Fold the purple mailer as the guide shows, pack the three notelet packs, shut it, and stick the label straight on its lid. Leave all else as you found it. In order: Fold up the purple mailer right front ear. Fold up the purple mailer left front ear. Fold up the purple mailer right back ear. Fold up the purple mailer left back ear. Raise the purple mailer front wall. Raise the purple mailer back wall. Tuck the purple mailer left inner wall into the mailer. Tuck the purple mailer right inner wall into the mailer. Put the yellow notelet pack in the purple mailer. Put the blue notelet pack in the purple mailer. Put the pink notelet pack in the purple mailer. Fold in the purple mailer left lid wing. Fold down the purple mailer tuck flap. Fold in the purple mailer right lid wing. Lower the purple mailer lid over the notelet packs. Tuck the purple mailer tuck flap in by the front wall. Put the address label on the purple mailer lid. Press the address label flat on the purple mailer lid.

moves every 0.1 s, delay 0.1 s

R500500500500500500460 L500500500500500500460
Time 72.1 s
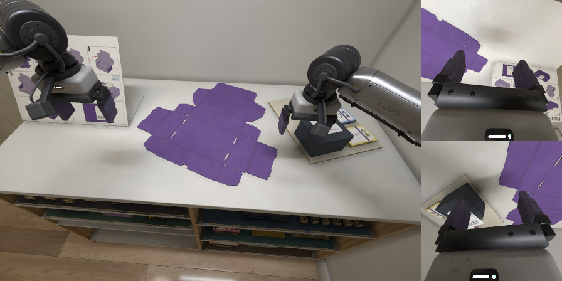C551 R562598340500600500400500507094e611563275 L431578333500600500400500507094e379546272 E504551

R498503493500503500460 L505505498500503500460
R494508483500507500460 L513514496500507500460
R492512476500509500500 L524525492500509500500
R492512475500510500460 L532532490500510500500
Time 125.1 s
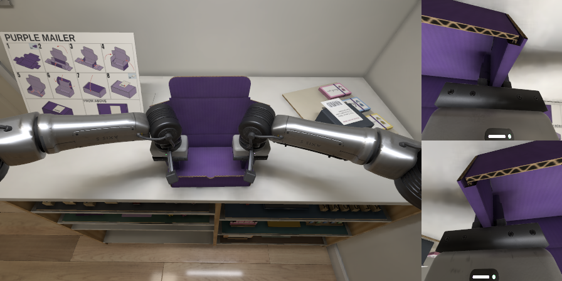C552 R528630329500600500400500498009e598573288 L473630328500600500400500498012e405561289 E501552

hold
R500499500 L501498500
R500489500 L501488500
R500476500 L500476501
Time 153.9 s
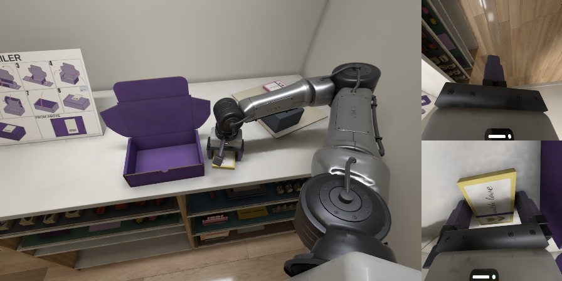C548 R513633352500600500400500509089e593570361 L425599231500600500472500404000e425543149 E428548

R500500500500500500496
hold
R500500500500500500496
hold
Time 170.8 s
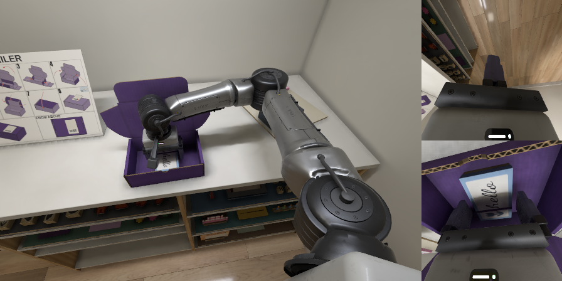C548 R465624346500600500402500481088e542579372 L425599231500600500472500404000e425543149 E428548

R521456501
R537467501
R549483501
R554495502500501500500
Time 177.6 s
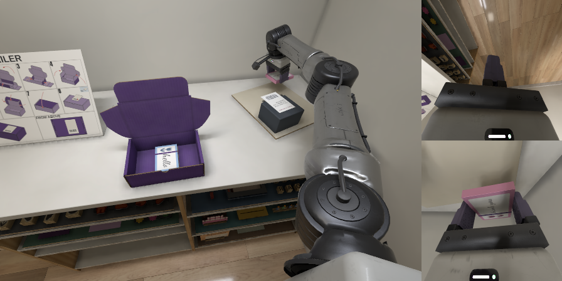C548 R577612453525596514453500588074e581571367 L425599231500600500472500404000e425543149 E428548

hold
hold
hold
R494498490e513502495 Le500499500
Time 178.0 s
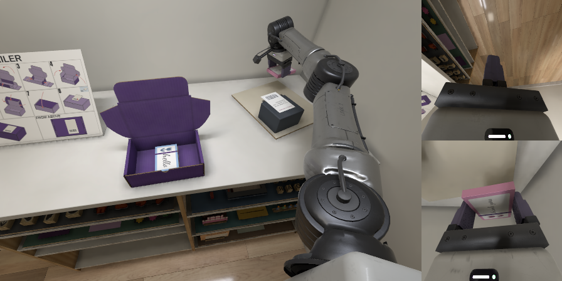C548 R577608453526596514453500588074e581570367 L425599231500600500472500404000e425543149 E428548

R487496478
R480495464
R475495455499499500500
R472495451499493500500e535498479
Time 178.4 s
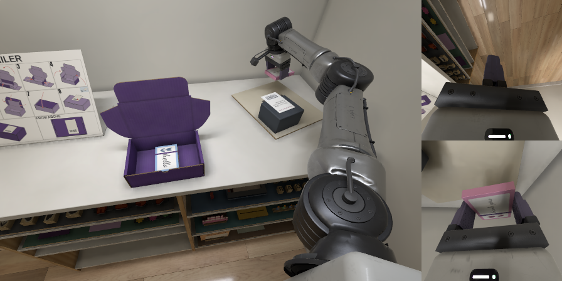C548 R572607445526596514453500588074e590570363 L425599231500600500472500404000e425543149 E428548

R472496450499487500500e531499480
R471498449499484500500e527499481
R471499450499483500500e522500484
R471500451499482501500e517502487
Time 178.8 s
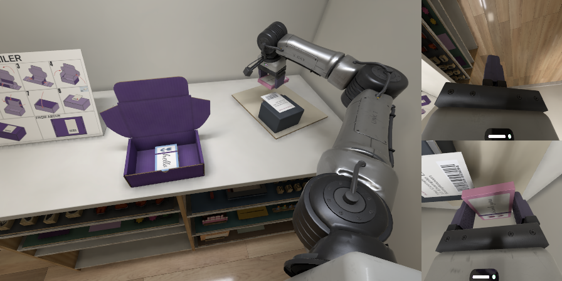C548 R561605424524595518440500580074e603569355 L425599231500600500472500404000e425542149 E428548

R470500450499482501500e515500488
R470501450500482500500e511501491
R471499450500483500500e507501494
R470500450499483500500
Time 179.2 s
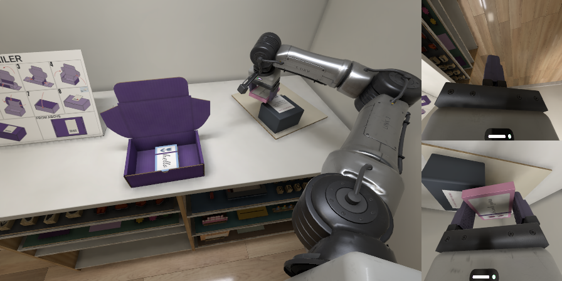C548 R549605404518595524422500562074e609570350 L425599231500600500472500404000e425543150 E428548

R471500450499482500500
R470500450499482500500e497500503
R470499450499482500500e492503507
R470499450499482500500e488502510
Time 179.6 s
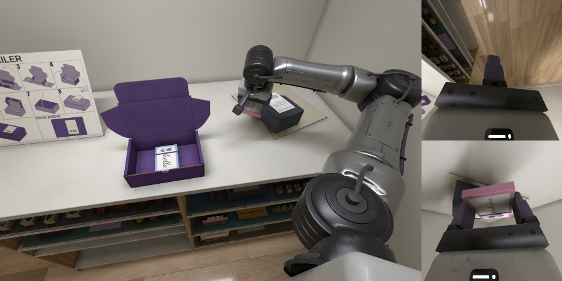C548 R537605383512595527409500541074e610569350 L425599231500600500472500404000e425543150 E428548

R469500451500482500500e484503514
R467501452500483500500
R462500456499482500500
R455500465499482500500
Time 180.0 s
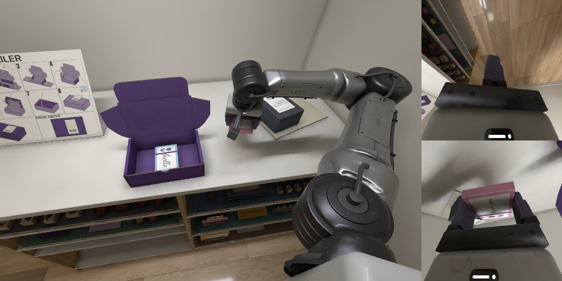C548 R524605363505595530401500517074e603570355 L425599231500600500472500404000e425542150 E428548

R448500475499482500500
R443499483500482501500
R442499487500483501500
R443500488500490500500
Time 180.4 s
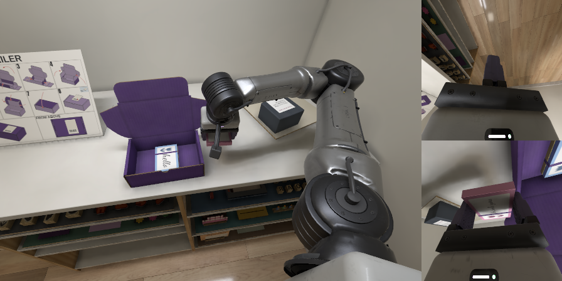C548 R504605351498596529400500490074e580571367 L425599231500600500472500404000e425542149 E428548

R443500488500496500500
R443501488e433505508
R446506489e440504503
R456521491
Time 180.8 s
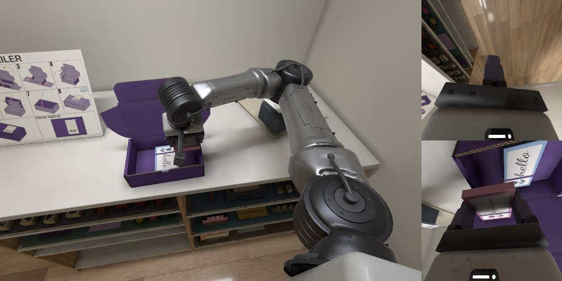C548 R480606346495596529402500481074e552575373 L425599231500600500472500404000e425543149 E428548

R468535493
R484537496
R495532499
R501523501
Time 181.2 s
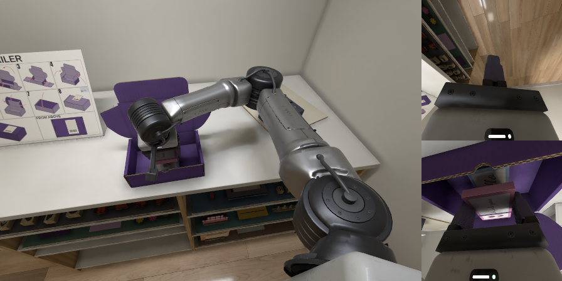C548 R465617343495596529402500481074e537579372 L425599231500600500472500404000e425543150 E428548

R501515501
R500508501
R500505501500500500513
hold
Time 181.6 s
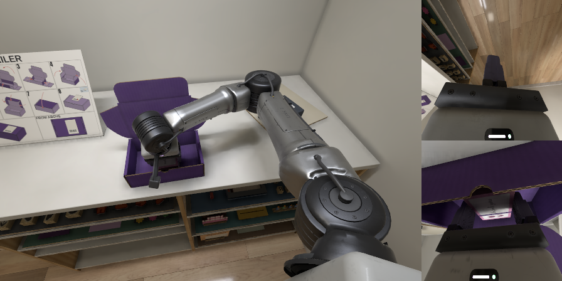C548 R465624343494596529402500481074e538581372 L425599231500600500472500404000e425543149 E428548

hold
hold
hold
hold
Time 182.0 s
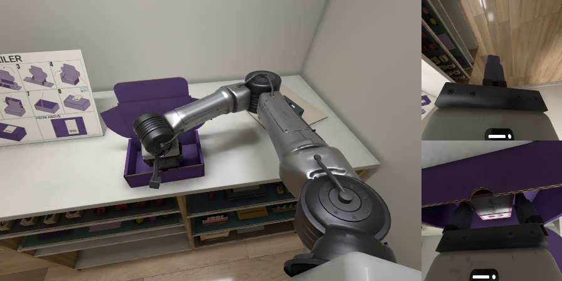C548 R465625343495596529402500481086e538581372 L425599231500600500472500404000e425543149 E428548

R500498500
R500490500
R500479499499500500500
R501468496495500499500
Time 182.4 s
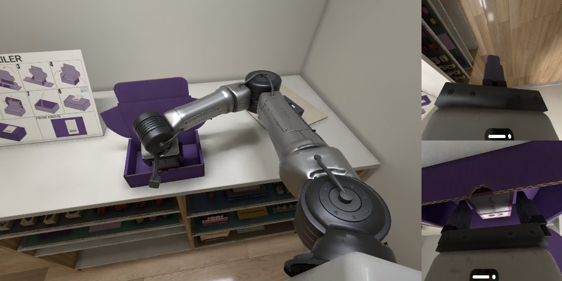C548 R465623343494596529402500481087e538581372 L425599231500600500472500404000e425543149 E428548

R502463491490500498500
R504471478487500497500
R506484467486500497500
R506494467486500498500e494496499
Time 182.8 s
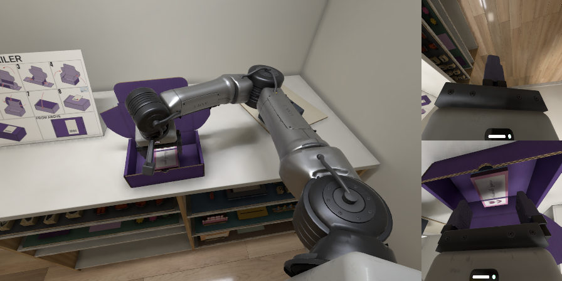C548 R466610338497598517402500481087e537577372 L425599231500600500472500404000e425543149 E428548

R504498475487500498500
R503499488492500498500
R501500496
hold
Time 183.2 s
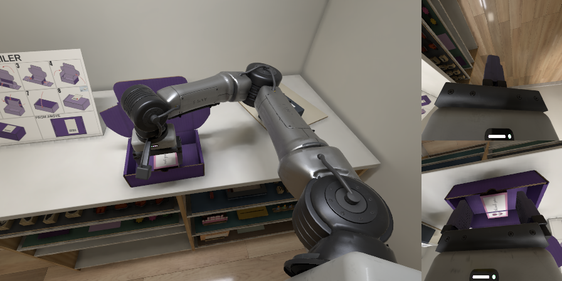C548 R468607328500600501402500481087e536576372 L425599231500600500472500404000e425542149 E428548

hold
hold
hold
R499500499 B501500499
B501500497
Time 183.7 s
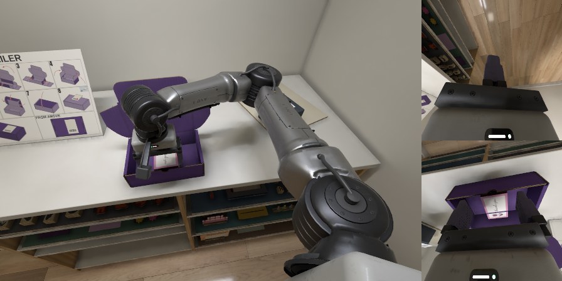C548 R468608328500600500402500481087e536576372 L425599231500600500472500404000e425542149 E428548

R498500499 B502501496
R499500498500499500500 B502501495
R498500497 B502501494
R498500497500498500500 B503502493
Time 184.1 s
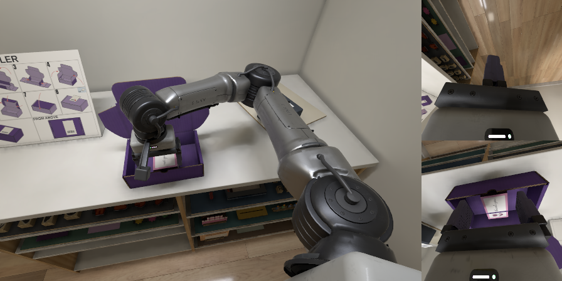C548 R468608327500600500402500480087e534576372 L425599231500600500472500404000e426542149 E428548

R498500497500498500500 B504502492
R497500496500498500500 B504502490
R496500496500498500500 B504502489
R498500495500498500500 B504502489
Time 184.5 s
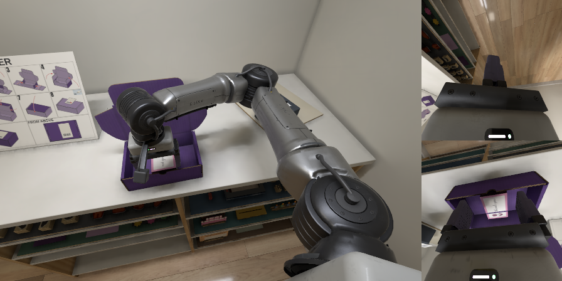C548 R467608325500600500403500478087e533576371 L425599231500600500472500404000e426542149 E428548

R497500495500498500500 B505503488
R496500494500497500500 B505503487
R496500494500497500500 B506504486
R496500495500497500500 B506504485
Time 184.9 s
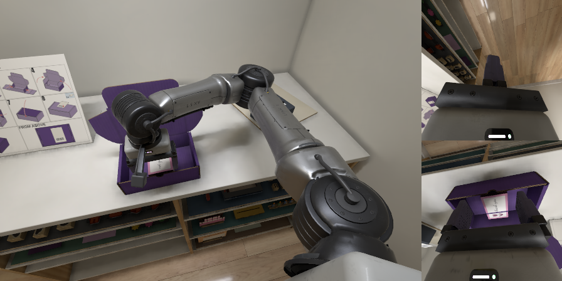C548 R465608323500600500403500474087e530576371 L425599231500600500472500404000e426542149 E428548

R496500494500497500500 B507504483
R496500493500497500500 B507504483
R496500493500496500500 B507505482
R496500492500496500500 B507505481
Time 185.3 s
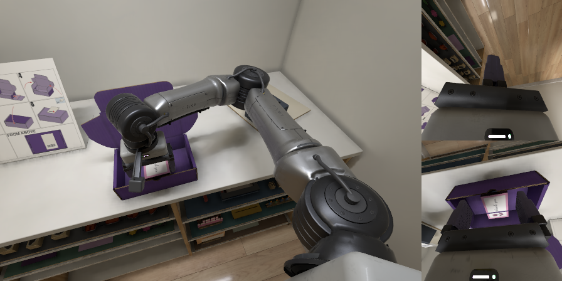C548 R464608321500600500405500470087e527577370 L425599231500600500472500404000e426542149 E428548

R496500492500496500500 B508505480
R495499493500496500500 B508505480
R495500493500496500500 B508506480
R496500492500496500500 B508507479
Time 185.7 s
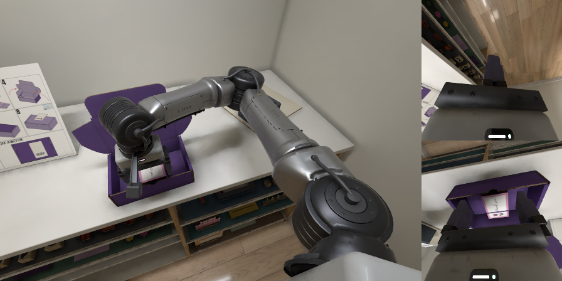C548 R462608317500600500407500464087e523577369 L425599231500600500472500404000e426542149 E428548

R496501491500496500500 B509507478
R495500492500496500500 B509507477
R495500493500495500500 B509507476
R496500492499495500500 B509507476
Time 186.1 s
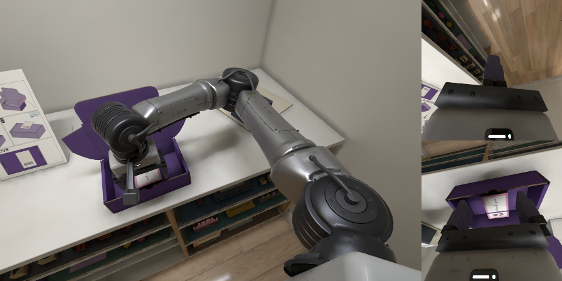C548 R460608314500600501409500459087e519577368 L425599231500600500472500404000e427542149 E428548

R496500491499495500500 B509508476
R495499491500495500500 B509509476
R495500491500495500500 B509509475
R495500492500495500500 B509508475
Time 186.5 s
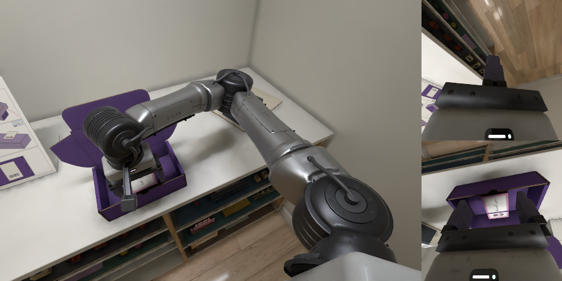C548 R458608310500600500412500452087e515577367 L425599231500600500472500404000e427542149 E428548

R496500493500495500500 B509509474
R496500493500495500500 B509509474
R496500491500495500500 B509510474
R495500492500495500500 B508510474
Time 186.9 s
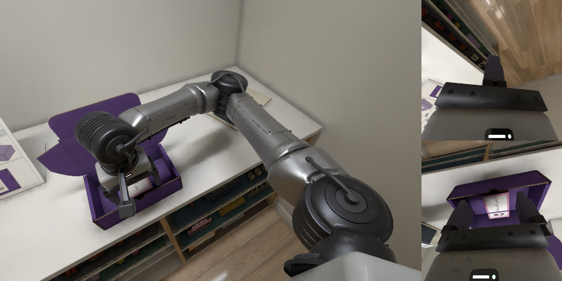C548 R456608307500600500416500445087e511578366 L425599231500600500472500404000e427542149 E428548

R495500492500495500500 B508510474
R496501492500495500500 B508510474
R496500493500495500500 B508510474
R496500492500495500500 B508510474
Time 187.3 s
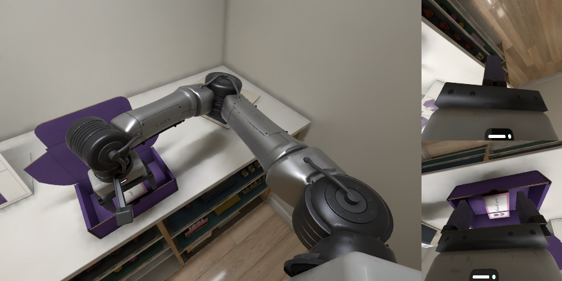C548 R454608304500600500420500440087e507578364 L425599231500600500472500404000e427542149 E428548

R496500493500495500500 B508511474
R495500493500495500500 B507511474
R495500492500495500500 B507511474
R496500493500495500500 B507510475
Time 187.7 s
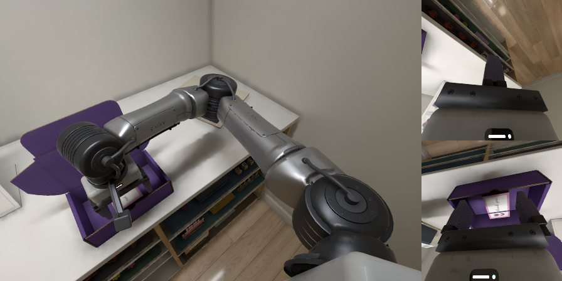C548 R453608301500600500425500434087e504578362 L425599231500600500472500404000e427542149 E428548

R496500494500495500500 B506510475
R496500494500495500500 B506510476
R497500493500496500500e495496498 B506510476
R495500494500496500500 B505510477
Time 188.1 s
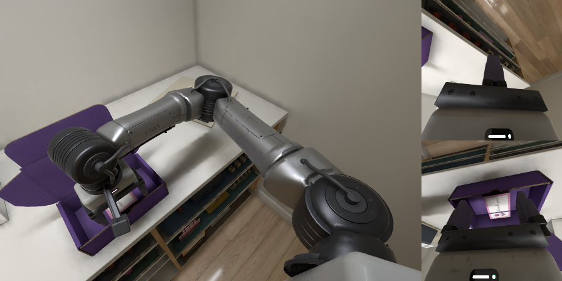C548 R451608298500600500430500429087e501578360 L425599231500600500472500404000e426542149 E428548

R495499494500495500500 B505510477
R496500494500495500500 B505510477
R496500495500496500500 B505510478
R496500494500496500500 B504510479
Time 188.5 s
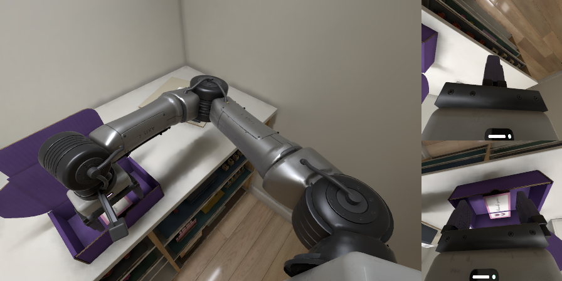C548 R449608295500600500435500424087e498577359 L425599231500600500472500404000e426542149 E428548

R496500494500496500500 B504509479
R496500495500496500500 B504509480
R496500496500497500500 B503508481
R496500495500497500500 B503508482
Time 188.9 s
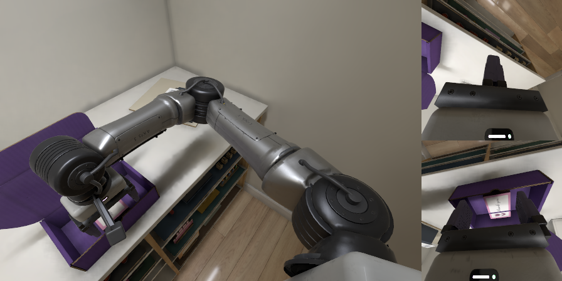C548 R447608293500600500439500421087e496578357 L425599231500600500472500404000e426542149 E428548

R497500495500496500500 B503508482
R496500496500496500500 B503508483
R497500496500497500500 B502507484
R497500496500497500500 B502506485
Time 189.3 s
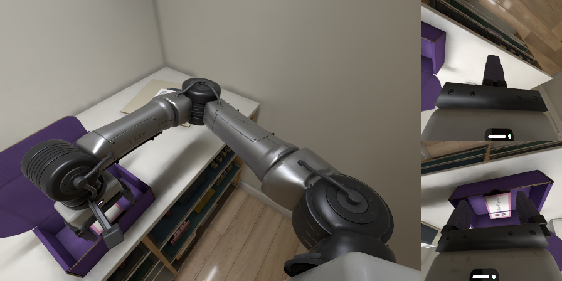C548 R446608291500600500443500418087e494578356 L425599231500600500472500404000e426542149 E428548

R498500497 B502506486
R497500497500498500500 B502506487
R497500497500498500500 B501505488
R498500497500497500500 B501505489
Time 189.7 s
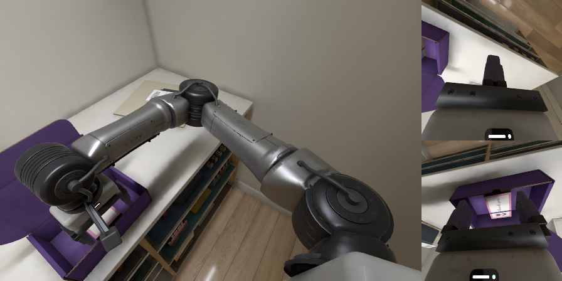C548 R445608290500600500446500416087e492578354 L425599231500600500472500404000e426542149 E428548

R499500498 B501504490
R498500497500498500500 B501504491
R497500497 B501504492
R499500498500499500500 B501503493
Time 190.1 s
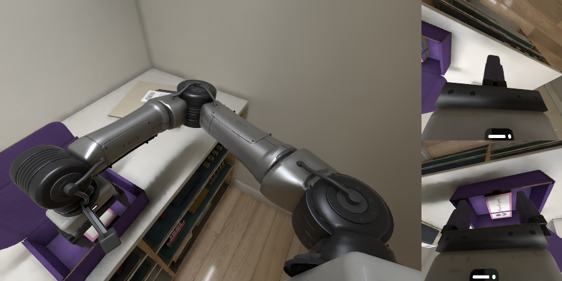C548 R444608289500600500449500414087e491578353 L425599231500600500472500404000e426542149 E428548

R499500499500499500500 B501502494
R499499500 B500502496
B500502497
R500500498 B500501498
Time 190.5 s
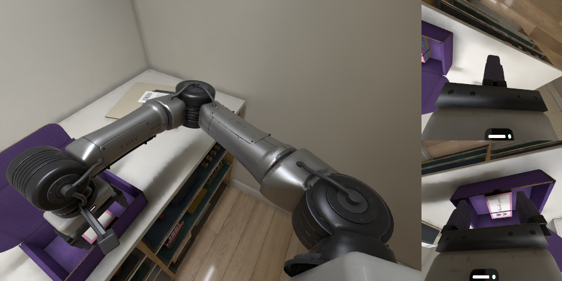C548 R443608288500600500450500414087e490578353 L425599231500600500472500404000e425542149 E428548

R499500499500499500500
hold
hold
hold
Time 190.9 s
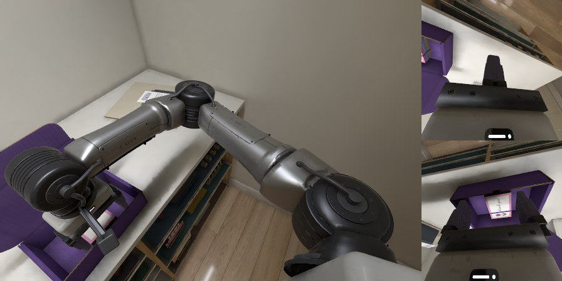C548 R443608288500600500451500413087e490578353 L425599231500600500472500404000e425542149 E428548

E502501
E520502
E550504
E586505
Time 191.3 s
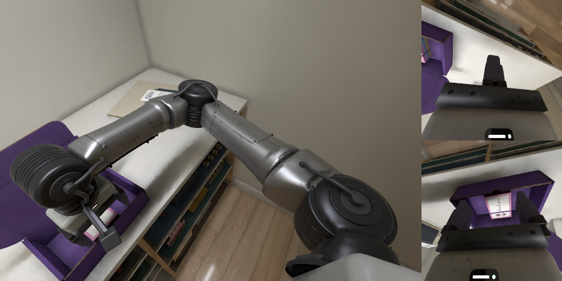C548 R445608290500600500447500415087e495578353 L425599233500600500469500405000e422542152 E430548

E614507
E629508
E626508
E606507
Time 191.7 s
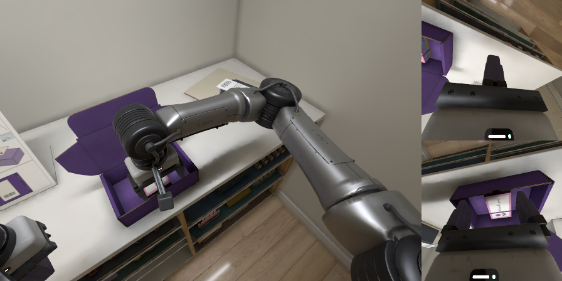C550 R477607309500600500415500447087e549577344 L433598268500600500430500429000e395542196 E457550

E571505
hold
hold
hold
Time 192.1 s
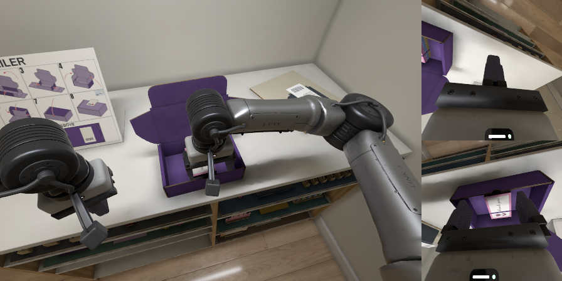C551 R501607313500600500403500475087e580577325 L447598287500600500412500453000e389541230 E474551

hold
hold
hold
L498503518504501494500
L496506536508502488500
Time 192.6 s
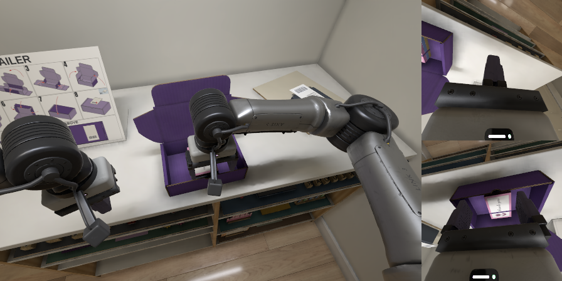C551 R502607313500600500403500476087e581577324 L448598288501600501411501454000e389541231 E475551

L494507545510502486500
L495506545510502486500
L495507544510502485500e499523508
R499501500 L495507544510502485500e500523508
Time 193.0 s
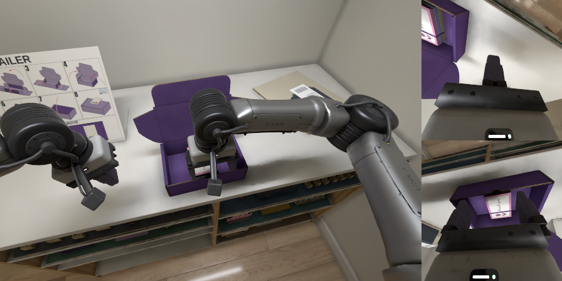C551 R502607313500600500403500476087e581577324 L445601306521597513413525458000e387551234 E475551

R496507500 L495506545511502485500e502524510
R493514499500499500500 L495506545511503485500
R493518499 L495506544511503485500
R495519499 L495506543510502485500
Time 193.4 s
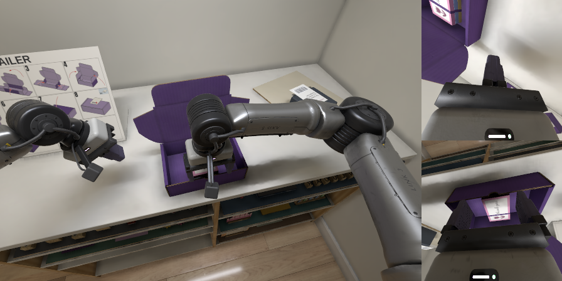C551 R500610313500600500403500475087e580578324 L443604325542587525419548467000e388561238 E475551

R498518499500499501500 L496504539510502485500
R500515500 L498502532511502485500
R501509500 L499501524511502486500
L502501517510502487500
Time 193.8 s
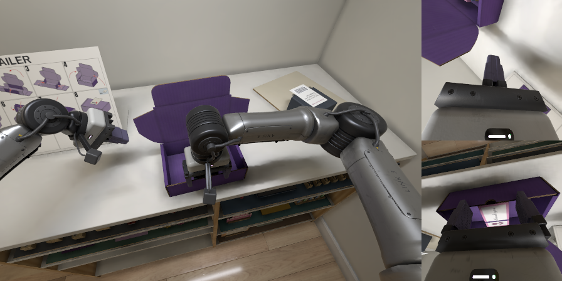C551 R499616313500600500403500475086e579582324 L441605339560572535431569477000e392573244 E475551

L517501511506501491500
L531500506
L530499495
L519500485
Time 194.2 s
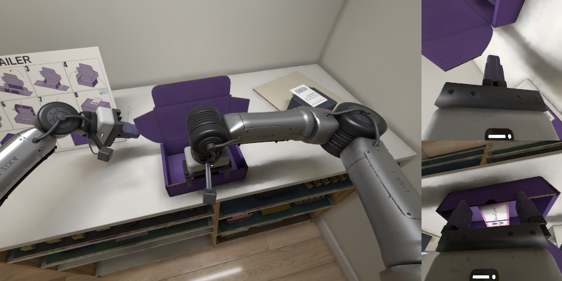C551 R499616313500600501403500475086e579582324 L450605344567563539438577484000e395580247 E475551

L513500480e489493489
L516499480
L523499481
L531500482
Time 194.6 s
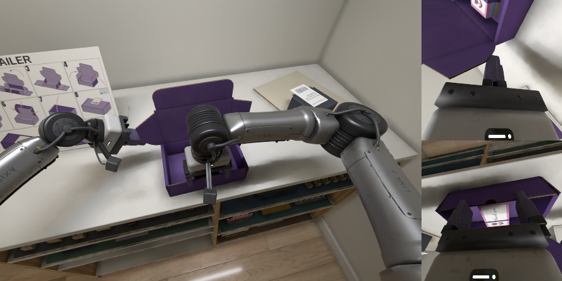C551 R499616313500600500403500475086e580582324 L455605336567563540438577484000e392578243 E475551

L536502484
L536503486
L531503496
L523502507
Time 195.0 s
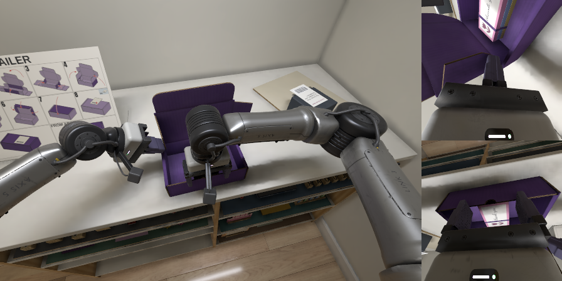C551 R499616313500600500403500475086e579582324 L469606331567563540438577483000e392576244 E475551

L518501515
L512502515
L507502503498501501500
R501505498499499500460 L503502488497502503500
